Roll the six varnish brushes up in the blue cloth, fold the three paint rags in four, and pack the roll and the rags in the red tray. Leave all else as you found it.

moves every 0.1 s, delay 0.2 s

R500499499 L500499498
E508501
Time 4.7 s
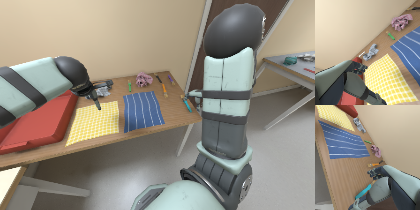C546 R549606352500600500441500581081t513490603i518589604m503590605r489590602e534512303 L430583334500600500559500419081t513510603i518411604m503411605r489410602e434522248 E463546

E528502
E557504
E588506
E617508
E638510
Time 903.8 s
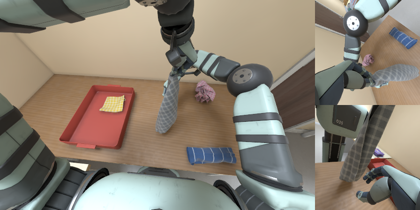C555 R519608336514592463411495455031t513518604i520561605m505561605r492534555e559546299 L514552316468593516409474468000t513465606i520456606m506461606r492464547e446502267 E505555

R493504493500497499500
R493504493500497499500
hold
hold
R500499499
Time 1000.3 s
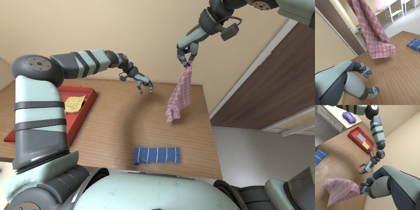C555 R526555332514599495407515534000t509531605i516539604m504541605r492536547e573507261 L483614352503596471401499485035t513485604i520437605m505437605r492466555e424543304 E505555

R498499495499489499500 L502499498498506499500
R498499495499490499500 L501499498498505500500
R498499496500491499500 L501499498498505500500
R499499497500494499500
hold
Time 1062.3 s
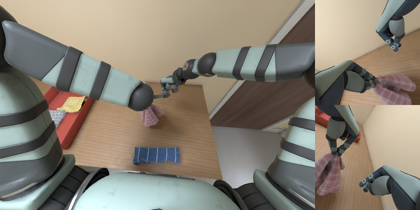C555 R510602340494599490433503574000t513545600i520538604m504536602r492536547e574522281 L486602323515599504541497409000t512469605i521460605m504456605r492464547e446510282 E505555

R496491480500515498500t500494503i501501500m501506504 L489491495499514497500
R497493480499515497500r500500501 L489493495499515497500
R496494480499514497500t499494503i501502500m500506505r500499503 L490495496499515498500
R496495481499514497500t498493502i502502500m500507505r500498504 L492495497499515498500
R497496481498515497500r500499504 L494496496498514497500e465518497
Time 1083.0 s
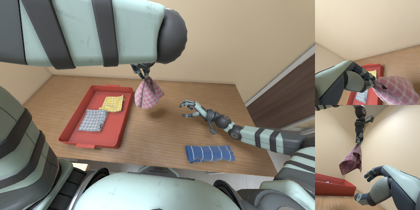C555 R534619323410543510471426561044t513512605i520568605m505568605r492534556e619579262 L488567331507600506565500424000t511467605i521461605m504458604r492464547e454502266 E505555

R496491501492506513500 L499491498e506499492
R496491501492506513500 L499491499e507498490
R496490501491506514500 L499491499e507498492
R495490501491506514500 L498491499
R494491501491506513500 L498491498
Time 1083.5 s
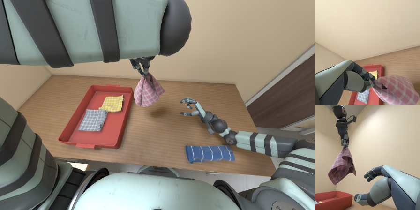C555 R533613324404522516497433574045t513511605i520568605m505568605r492534556e618584262 L488562331507600506565500424000t511467605i521461605m504458604r492464547e456501262 E505555

R493490502492506513500 L498491499
R493490502492506514500 L499490499
R492490502491506514500 L499491499
R492490503491506513500e492514505 L499491499
R491491503492506513500 L499491498
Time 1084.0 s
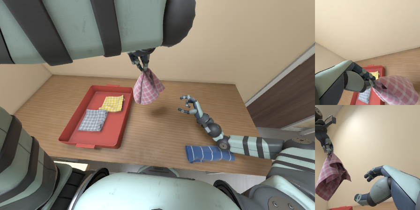C555 R530607326403500525522449583045t513511605i520568605m505568605r492534556e616590265 L488557331507600506565500424000t511467605i521461605m504458604r492464547e457500259 E505555

R490491503492506512500 L499491498
R489490503492506512500 L498492499
R489490503493506512500 L498492499
R489492503493505511500e486517507 L499492499
R489492504493505511500e486520504 L499493499
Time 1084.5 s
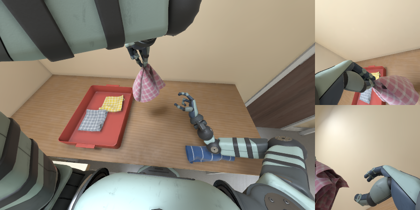C555 R526602329409482538542470586045t513511605i520568605m505568605r492534556e611597269 L488553331507600506564500424000t511467605i521461605m504458604r492464547e459500258 E505555

R490492503493505510500e485522502 L499493499
R490491503494505510500e484522502 L499493499
R490492503494504509500e483521501 L498493498
R490493503495504508500e483520500 L498494499
R494496501497502505500e489512500
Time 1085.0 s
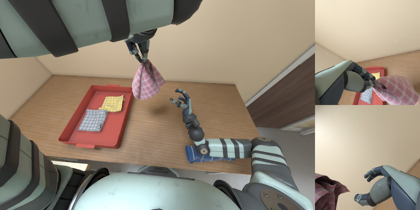C555 R521597332419470549554492584045t513511605i520568605m505568605r492534556e603608271 L488549331507600506564500424000t511467605i521461605m504458604r492464547e461500256 E505555

hold
hold
hold
R499499499 L499499498
hold
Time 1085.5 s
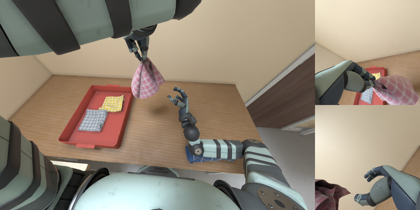C555 R519595333423466554557500582045t513511605i520568605m505568605r492534556e598613271 L488547331507600506565500424000t511467605i521461605m504458604r492464547e461500256 E505555

L499499498
L499499498
hold
hold
hold
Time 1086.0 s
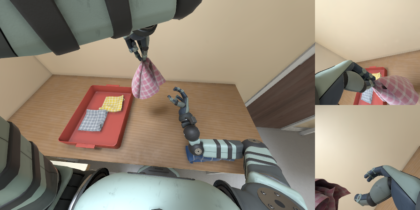C555 R519595333423466554557500582045t513511605i520568605m505568605r492534556e598613271 L488547331507600506565500424000t511467605i521461605m504458604r492464547e461500255 E505555

hold
hold
hold
hold
hold
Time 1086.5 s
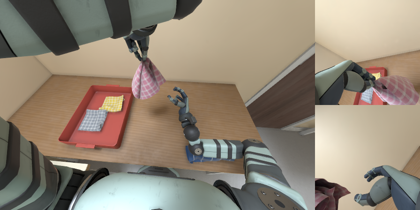C555 R519595333423466554557500582045t513511605i520568605m505568605r492534556e598613271 L488547331507600506565500424000t511467605i521461605m504458604r492464547e461500255 E505555

hold
hold
hold
hold
hold
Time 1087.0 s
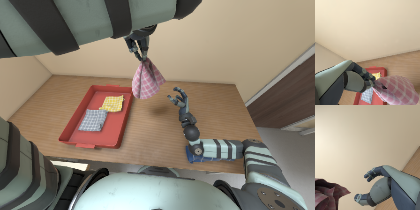C555 R519595333423466554557500582045t513511605i520568605m505568605r492534556e598613271 L488547331507600506565500424000t511467605i521461605m504458604r492464547e461500255 E505555

hold
hold
R493496503t500501500i500499500m500499500e494505501
R488493506t500504500i500495500m500496500e488508503
R485492508i500498500m500498500r500500499e486506507
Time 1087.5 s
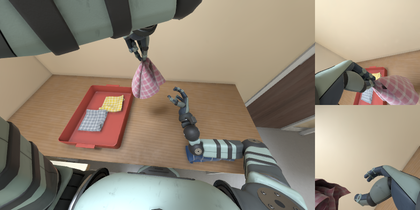C555 R519595333423466553557500582045t513511605i520568605m505568605r492534556e598613271 L488547331507600506565500424000t511467605i521461605m504458604r492464547e461500255 E505555

R483491509t501510499i500496500m500496499r500500498
R482491510t500502500i500498500m500498500r500499500
R482491510t500505500i500496500m500497500
R482490510t499497500i500499500m500500501r500500501
R483491509
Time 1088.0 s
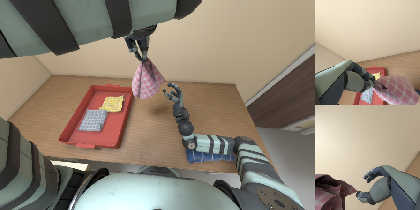C555 R511591338423466553557500582034t513518604i520564605m505564605r492534555e591616276 L488547331507600506565500424000t511467605i521461605m504458604r492464547e461500255 E505555

R485492508t500497500i500501500
R487492507
R492495503
hold
hold
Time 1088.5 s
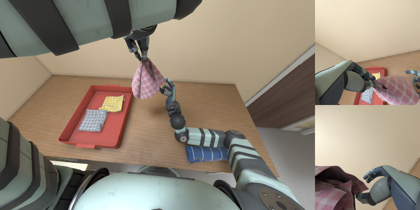C555 R502587343423466554557500582036t513515604i520563605m505564606r492534556e583615282 L488547331507600506565500424000t511467605i521461605m504458604r492464547e461500255 E505555

hold
hold
hold
R500500499
hold
R499500498
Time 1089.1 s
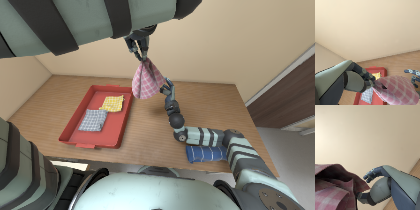C555 R502586343423466554557500582036t513515604i520563605m505564606r492534556e582615282 L488547331507600506565500424000t511467605i521461605m504458604r492464547e461500255 E505555

hold
hold
hold
hold
hold
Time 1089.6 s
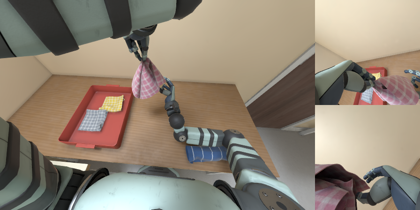C555 R502587343423466553557500582036t513515604i520563605m505564606r492534556e582615282 L488547331507600506565500424000t511467605i521461605m504458604r492464547e461500255 E505555

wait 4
Rt500502500i500498500m500497500
Rt500505500i500495500m500494500
Ri500495500
Rt500504500i500495500m500494500
Rt500504500i500495500m500494500
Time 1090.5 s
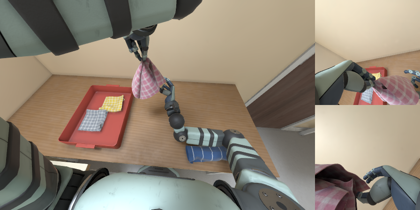C555 R502587343423466553557500582032t513517604i520561605m505561606r492534556e582615282 L488547331507600506565500424000t511467605i521461605m504458604r492464547e461500255 E505555

Rt500504500i500495500m500494500
Rt500504500i500495500m500494500
Rt500504500i500495500m500494500
Rt500504500i500495500m500494500
Rt500504500i500494500m500494499
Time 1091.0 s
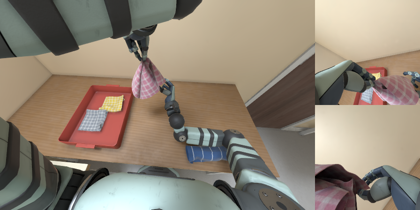C555 R502587343423466553557500582017t513523604i520553605m505552606r492534556e582615282 L488547331507600506565500424000t511467605i521461605m504458604r492464547e461500255 E505555

Rt500504500i500494500m500494499
Rt500505500i500494500m500494500
Rt500505500i500494499m500495500
Rt499505500i500494499m500495500
Rt499505500i500495499
